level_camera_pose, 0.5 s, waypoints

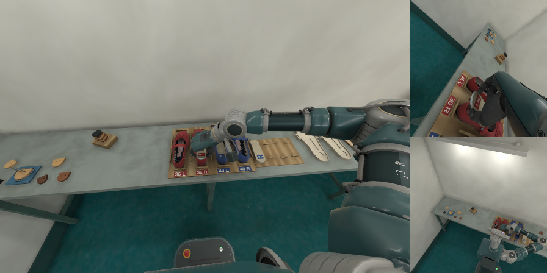R -17 485 303, -3 99 12, -100 -3 -2, 23, tips 15 21 124, 15 72 125, 6 45 62, -10 42 56, -22 42 51. Base. Head -5 50. Camera 619, 0 77 64, 100 0 0
R496621326497599512400497498023t500500500i500500500m500500500r500500500l500500500 B500500500 E500500

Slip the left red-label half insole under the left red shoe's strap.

R467621321498600501400498501008t501515497i502487497m500499501r500499501l501500500
